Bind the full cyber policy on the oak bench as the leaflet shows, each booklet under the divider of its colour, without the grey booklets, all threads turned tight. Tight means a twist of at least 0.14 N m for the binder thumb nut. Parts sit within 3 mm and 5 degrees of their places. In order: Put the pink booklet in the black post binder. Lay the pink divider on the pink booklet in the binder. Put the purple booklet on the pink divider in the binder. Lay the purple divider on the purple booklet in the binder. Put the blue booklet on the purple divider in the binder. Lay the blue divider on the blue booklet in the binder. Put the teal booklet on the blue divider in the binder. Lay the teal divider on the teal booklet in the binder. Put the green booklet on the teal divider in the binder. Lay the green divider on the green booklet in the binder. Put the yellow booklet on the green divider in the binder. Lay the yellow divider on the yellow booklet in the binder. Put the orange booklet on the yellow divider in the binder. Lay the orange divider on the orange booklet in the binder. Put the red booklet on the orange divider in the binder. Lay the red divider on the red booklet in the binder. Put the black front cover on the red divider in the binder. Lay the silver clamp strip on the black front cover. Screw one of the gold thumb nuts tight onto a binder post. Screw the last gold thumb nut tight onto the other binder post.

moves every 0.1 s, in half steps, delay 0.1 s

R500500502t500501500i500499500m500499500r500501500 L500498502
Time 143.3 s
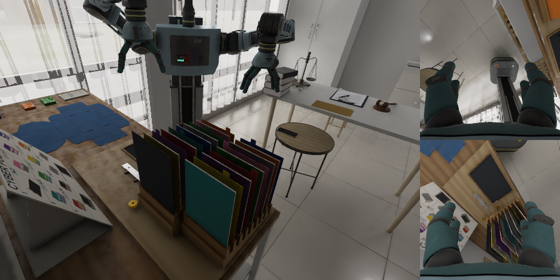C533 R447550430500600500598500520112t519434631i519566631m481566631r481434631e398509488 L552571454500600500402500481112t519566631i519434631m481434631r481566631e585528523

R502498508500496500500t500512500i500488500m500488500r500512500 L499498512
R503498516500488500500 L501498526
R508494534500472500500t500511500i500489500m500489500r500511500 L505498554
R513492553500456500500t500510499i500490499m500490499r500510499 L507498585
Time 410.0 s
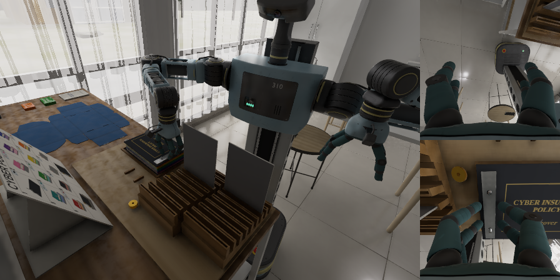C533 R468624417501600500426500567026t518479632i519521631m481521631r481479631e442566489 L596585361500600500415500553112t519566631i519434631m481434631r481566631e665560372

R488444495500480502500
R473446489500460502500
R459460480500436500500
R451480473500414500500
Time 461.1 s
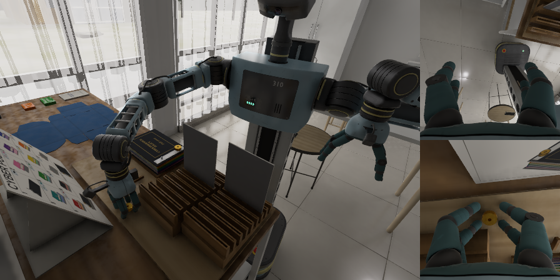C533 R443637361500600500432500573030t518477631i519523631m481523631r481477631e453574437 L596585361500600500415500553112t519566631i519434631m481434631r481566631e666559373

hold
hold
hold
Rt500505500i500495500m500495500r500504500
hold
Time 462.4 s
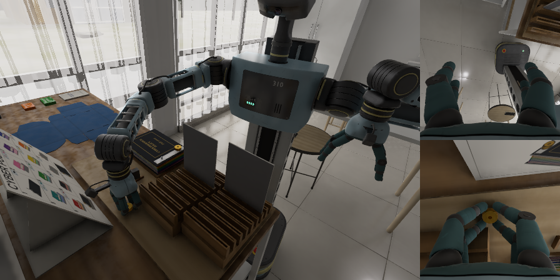C533 R444637361500600500432500573006t518489631i519512631m481511631r481486631e453574437 L596585361500600500415500553112t519566631i519434631m481434631r481566631e666559373

Rt500505500i500495500m500495500r500504500
Rt500504500i500495500m500494500r500504500
Rt501500500i500496500m500499500r500504501
Rt500499500r500504501
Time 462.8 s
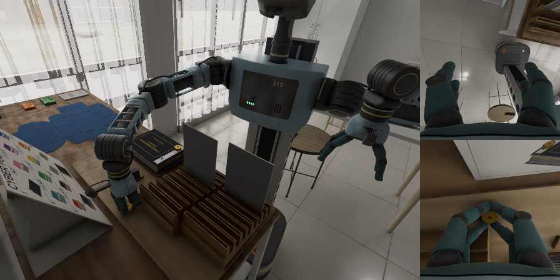C533 R444637361500600500432500573000t519494632i519507632m481507632r481490631e453574437 L596585361500600500415500553112t519566631i519434631m481434631r481566631e666559373

Rr500505500
Rt500504498i500496498m500495498r500503498
Rt500506498i500494497m500493497r500504497
hold
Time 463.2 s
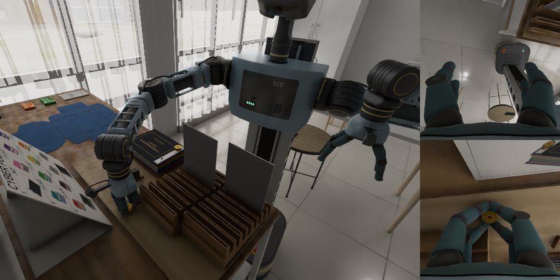C533 R444637361500600500432500573000t519493631i519506632m481507631r481493631e453574437 L596585361500600500415500553112t519566631i519434631m481434631r481566631e666559373

hold
hold
R500496504
R500484504
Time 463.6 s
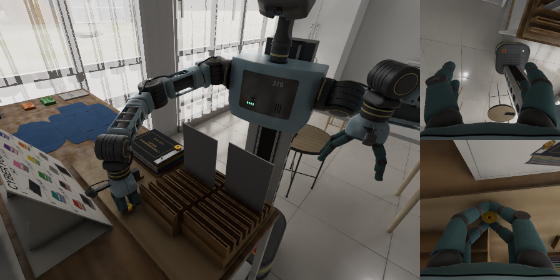C533 R444637361500600500432500573000t519494631i519506631m481505631r481492630e453574437 L596585361500600500415500553112t519566631i519434631m481434631r481566631e666559373

R500464502
R500430502
R502400502
R502376502
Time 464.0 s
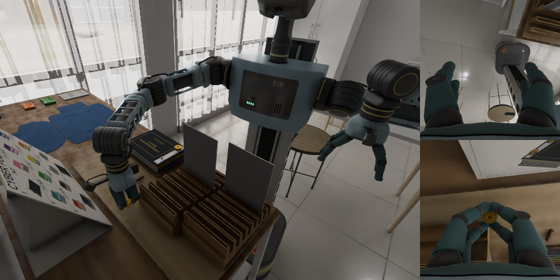C533 R443629361500600500432500573000t519494631i519506631m481505631r481492630e452572438 L596585361500600500415500553112t519566631i519434631m481434631r481566631e666559373

R502370504500498500500
R503378510500488500500
R507396522500472500500
R514430543502446500500
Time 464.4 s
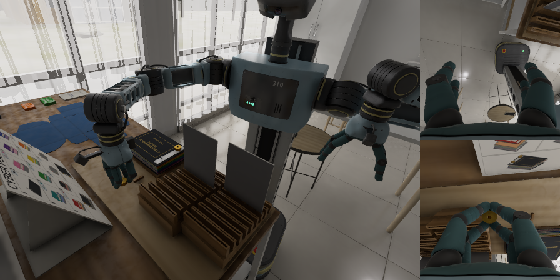C533 R444608362500600499429500571000t519494631i519506631m481505631r481492630e451563438 L596586361500600500415500553112t519566631i519434631m481434631r481566631e666559373

R521460561502422500500
R524482573502404498500
R526494580502396498500
R528498584502392498500
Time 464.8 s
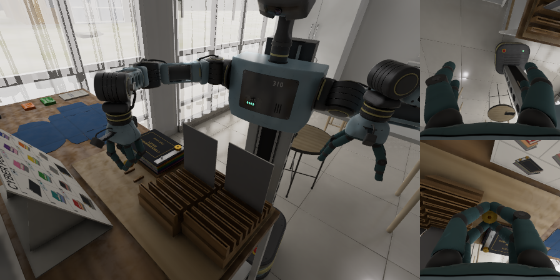C533 R447600372499600500405500531000t519494631i519506631m481505631r481492630e447561446 L596585361500600500415500553112t519566631i519434631m481434631r481566631e666559373

R530500584502390498500
R530500584502390498500
R530500584502390498500
R530500584502390498500
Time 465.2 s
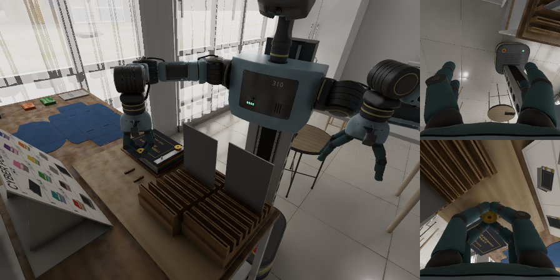C533 R452600386499600499406499466000t519494631i519506631m481505631r481492630e442562459 L596585361500600500415500553112t519566631i519434631m481434631r481566631e666559373

R530500584502390498500
R530502584502390498500
R528502584502390498500
R526510578502396498500
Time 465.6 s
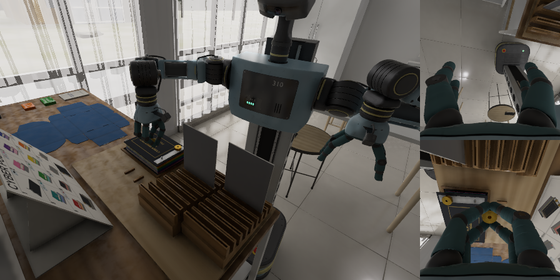C533 R458600400499600499447499415000t519494631i519506631m481505631r481492630e441562472 L596585361500600500415500553112t519566631i519434631m481434631r481566631e666559373

R524524569502408498500
R519550551502434498500
R512574531502458500500
R505574516
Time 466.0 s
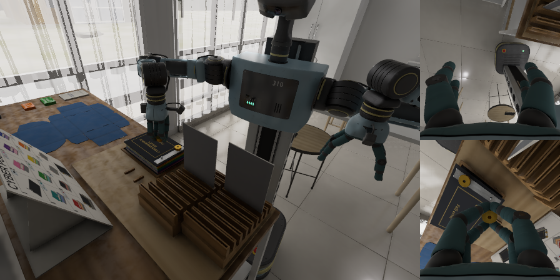C533 R461606411500600499495499400000t519494631i519506631m481505631r481492630e441563484 L596585361500600500415500553112t519566631i519434631m481434631r481566631e666559373

R502560506
R502532504
R502514502
hold
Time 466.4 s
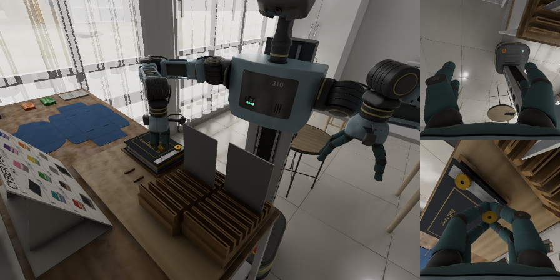C533 R462616412500600500501500400000t519494631i519506631m481505631r481492630e442566486 L596585361500600500415500553112t519566631i519434631m481434631r481566631e666559372

hold
hold
R500506494500492500500e499496490
R499516488500486500500
R499522486500486500500
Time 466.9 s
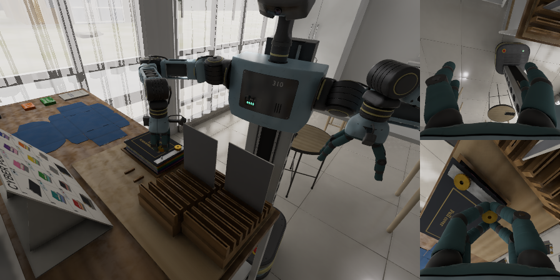C533 R462617412500600500503500400000t519494631i519506631m481505631r481492630e442566486 L596585361500600500415500553112t519566631i519434631m481434631r481566631e666559373

R499526490500490500500
R500524494
R500520498
R500514500
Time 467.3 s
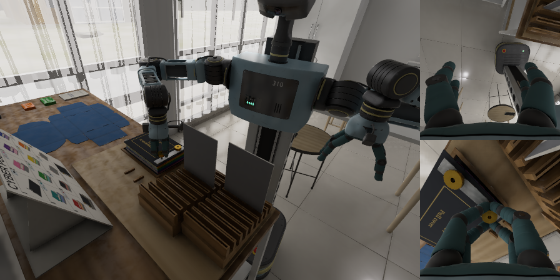C533 R461621410500600501509501400000t519494631i519506631m481505631r481492630e441567483 L596585361500600500415500553112t519566631i519434631m481434631r481566631e666559373

R500508502
R502504502
hold
R500502502
hold
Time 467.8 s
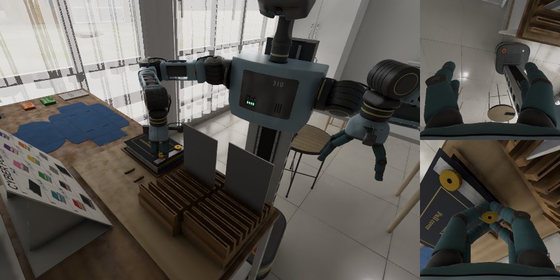C533 R462623409500600500509500400000t519494631i519506631m481505631r481492630e441567483 L596585361500600500415500553112t519566631i519434631m481434631r481566631e666559373

hold
R500500502500544500500
R500500502500590500500
R500500502500624500500
R500500502498634500500
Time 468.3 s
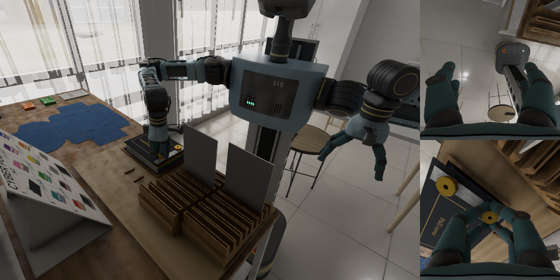C533 R461623409500600500486500401000t519494631i519506631m481505631r481492630e441568483 L596585361500600500415500553112t519566631i519434631m481434631r481566631e666559372

R500500502498636500500
R500500502500636500500
R500500502500636500500e500498496
R500500502500634500500
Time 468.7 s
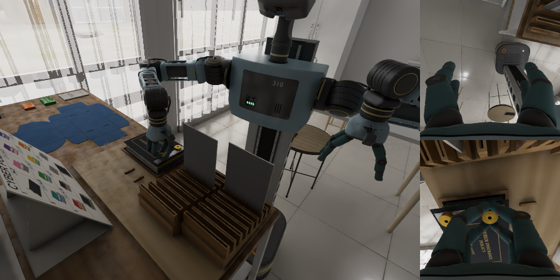C533 R461623409500600500418500442000t519494631i519506631m481505631r481492630e442568483 L596585361500600500415500553112t519566631i519434631m481434631r481566631e666559373

R502500502500634500500
R502500502500634500500
R502500502500636500500
R500498502500636500500
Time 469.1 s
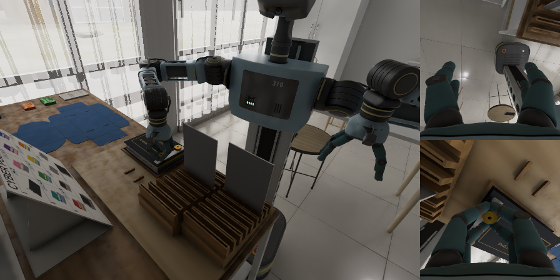C533 R461623410500600500402500521000t519494631i519506631m481505631r481492630e442568483 L596585361500600500415500553112t519566631i519434631m481434631r481566631e666559372

R500498502500636500500e500496498
R502500502500636500500
R502500500500634502500
R500500502502634500500
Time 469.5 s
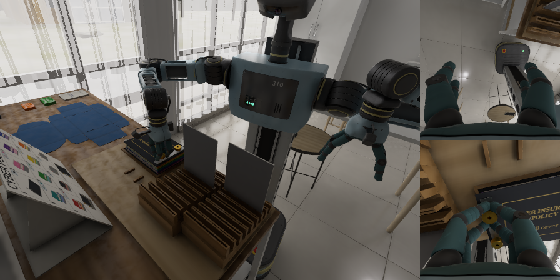C533 R461623410501600500449500586000t519494631i519506631m481506631r481492630e442568484 L596585361500600500415500553112t519566631i519434631m481434631r481566631e666559372

R500500502502634500500
R500498500500636500500
R500498500500636502500
R500500502500636500500
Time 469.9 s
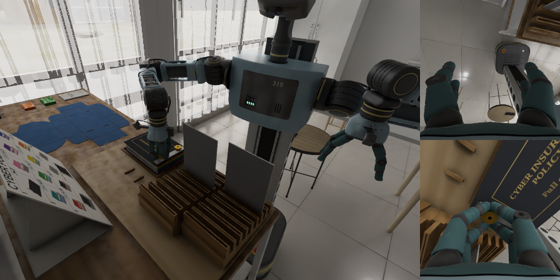C533 R461623410500600500528500596000t519494631i519506631m481506631r481493630e442569484 L596585361500600500415500553112t519566631i519434631m481434631r481566631e666559372

R500500502500636500500m500494498e500496496
R500500502500636500500
R500498502500634500500
R500500502500634500500
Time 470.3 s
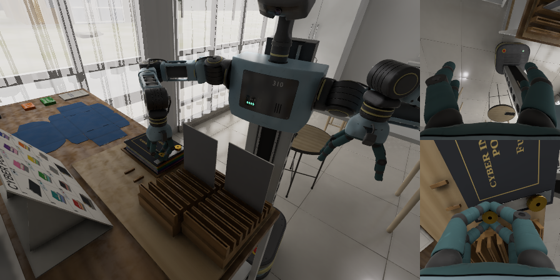C533 R462623410500600500590500544000t519494631i519506631m481506631r481493630e442569484 L596585361500600500415500553112t519566631i519434631m481434631r481566631e666559372

R500500502500634500500
R500500502500636500500
R500500502500636500500
R500500502500628500500
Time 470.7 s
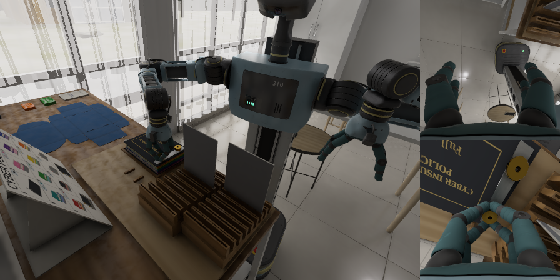C533 R462623409500600500593500464000t519494631i519506631m481506631r481493630e442569484 L596585361500600500415500553112t519566631i519434631m481434631r481566631e666559372

R500500502500590500500
hold
hold
hold
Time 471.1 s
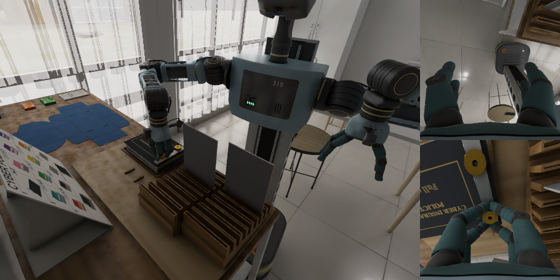C533 R461623409500600500557500418000t519494631i519506631m481506631r481493630e442570483 L596585361500600500415500553112t519566631i519434631m481434631r481566631e666559372

hold
Rt500503499i500496498m500496498r500503499
R500500502500492498500t500501500i500499500m500499500r500501500
R500500502500458498500t500499500i500501500m500501500r500499500
R500498502500416500500t500497500i500503500m500503500r500497500e498492502
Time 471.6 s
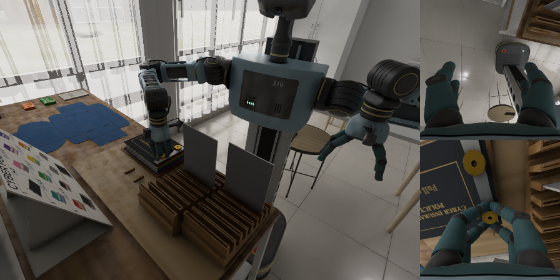C533 R461623409500600500559500419000t519493632i519507632m481506631r481492631e442570483 L596585361500600500415500553112t519566631i519434631m481434631r481566631e666559373

R500498502500388500500t500495500i500505500m500505500r500495500
R502498502500376500500t500494499i500506499m500508499r500496500
R502500502500374500500
R502500502500372500500m500505500
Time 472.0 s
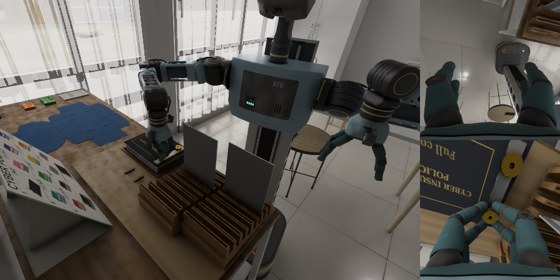C533 R461623410500600500596500472008t519488631i519512631m481511631r481488631e442569483 L596585361500600500415500553112t519566631i519434631m481434631r481566631e666560372

R500498502498372500500t500499500i500501500m500501500
R500498502498372500500
R500498502500374500500i500499500
R502500502500374500500m500499500e500496496
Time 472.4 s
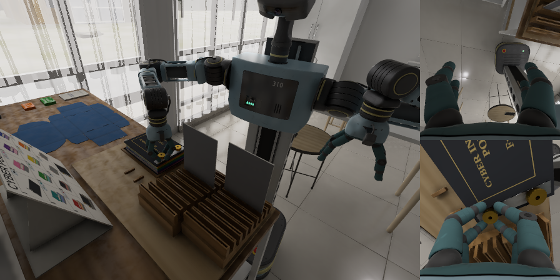C533 R461623410500600500588500548011t519487631i519514631m481514631r481487631e442569484 L596585361500600500415500553112t519566631i519434631m481434631r481566631e666560372

R502500502500372500500
R502498502498372500500
R500498502498372500500
R500498502498374500500
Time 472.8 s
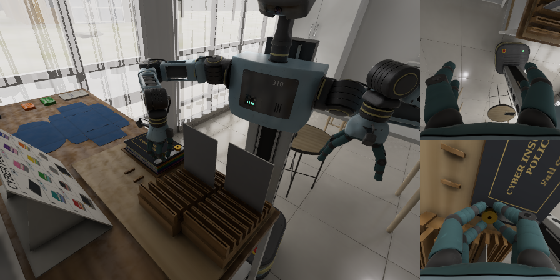C533 R462623410501600500529500596010t519487631i519513631m481513631r481487631e442569483 L596585361500600500415500553112t519566631i519434631m481434631r481566631e666559373

R500498500500374500500
R500498500500372502500
R500498502498372500500
R502500502498372500500e500494500
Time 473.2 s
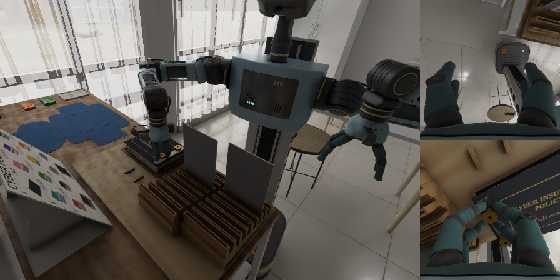C533 R461623409500600501453500588010t519487631i519513631m481513631r481487631e442569483 L596585361500600500415500553112t519566631i519434631m481434631r481566631e666559373

R502500502498372500500
R500498502500372500500
R500498502500374500500
R500498502500374500500
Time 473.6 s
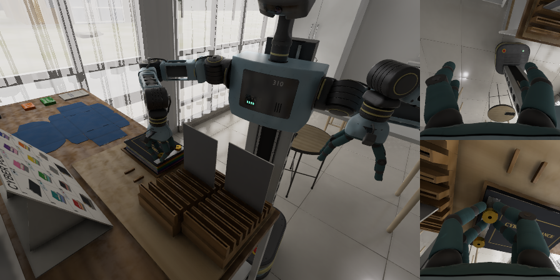C533 R461623410500600500404500529010t519487631i519513631m481513631r481487631e442568483 L596585361500600500415500553112t519566631i519434631m481434631r481566631e666559373

R502500502500374500500
R502500502500372500500
R500500502500372500500
R500498502500372500500e498492502
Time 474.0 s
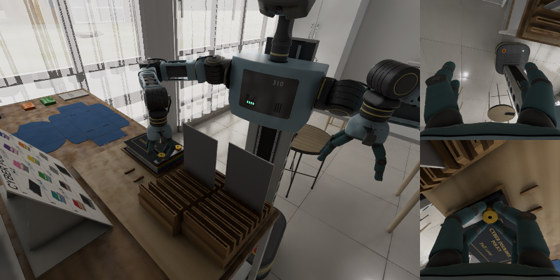C533 R462623410500600500411500454010t519487631i519513631m481513631r481487631e442568483 L596585361500600500415500553112t519566631i519434631m481434631r481566631e666559373

R500498502500372500500
R500498500500372498500
R502498500500374498500
R502500502500380500500
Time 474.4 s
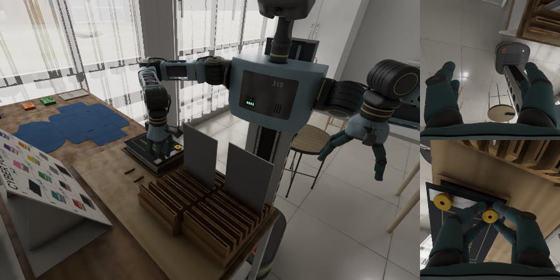C533 R461623410500600500469500405010t519487631i519513631m481513631r481487631e441567483 L596585361500600500415500553112t519566631i519434631m481434631r481566631e666560372

R500500502500416500500
hold
hold
R502498502500498500500
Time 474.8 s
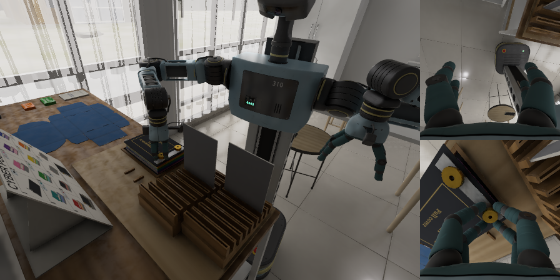C533 R461623410500600500515500401010t519487631i519513631m481513631r481487631e441568483 L596585361500600500415500553112t519566631i519434631m481434631r481566631e666560372

hold
Rt500504500i500496500m500496500r500504500
hold
Rt500504500i500496500m500496500
R500500500500502500500t500505500i500495500m500496500r500504500
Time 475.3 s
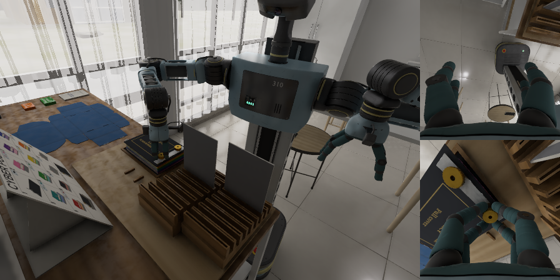C533 R461623410500600500516500401004t519490631i519510631m481510631r481490631e441568483 L596585361500600500415500553112t519566631i519434631m481434631r481566631e666560372

R500500502500510500500m500496500r500504500
R500500502500544500500t500505500i500495500m500496500r500504500
R500500502500582500500t500501500i500499500m500499500r500501500
R500500502500612500500t500504498i500494497m500495498r500505498
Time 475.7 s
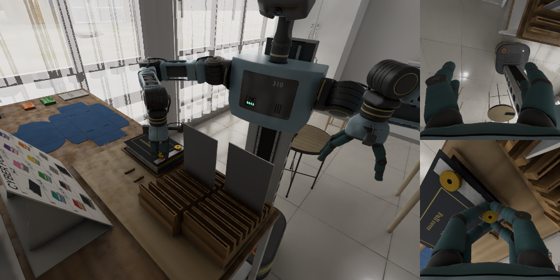C533 R461623410500600500501500400000t519494631i519507632m481508631r481493631e441568483 L596585361500600500415500553112t519566631i519434631m481434631r481566631e666560372

R500498502500624500500i500493497m500494498
R500498502500626502500r500505498
R500498502500628502500e500496498
R502498502500628502500
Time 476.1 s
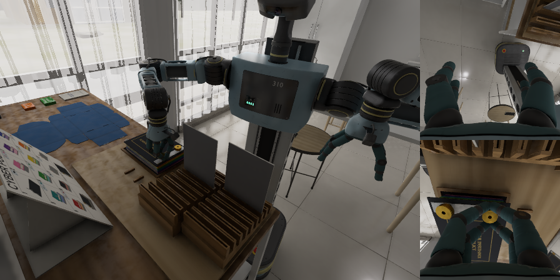C533 R461623410500600500433500426000t519493631i519506631m481507631r481494631e442568483 L596585361500600500415500553112t519566631i519434631m481434631r481566631e666560372

R502498502498628500500
R502500502498628500500
R500500502500628500500
R500498502500626500500
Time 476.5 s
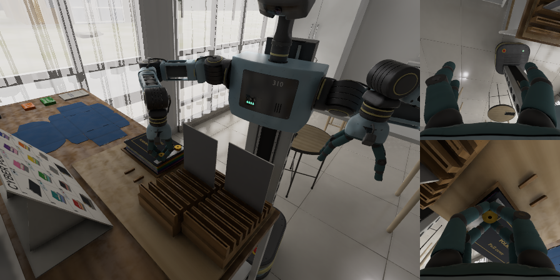C533 R461623410500600500400500495000t519493631i519506631m481507631r481494631e442568484 L596585361500600500415500553112t519566631i519434631m481434631r481566631e666559373

R500498502500626500500
R500498502500628500500e500498498
R502500502500628500500
R502498502500628500500
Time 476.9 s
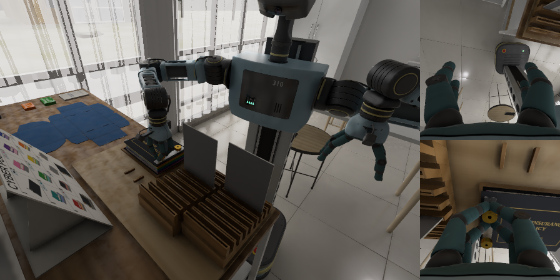C533 R461623410500600500425500566000t519493631i519506631m481507631r481494631e442568484 L596585361500600500415500553112t519566631i519434631m481434631r481566631e666559373

R502498502500628500500
R500498502500628500500
R500500502502628500500
R500500502502626500500e498494498
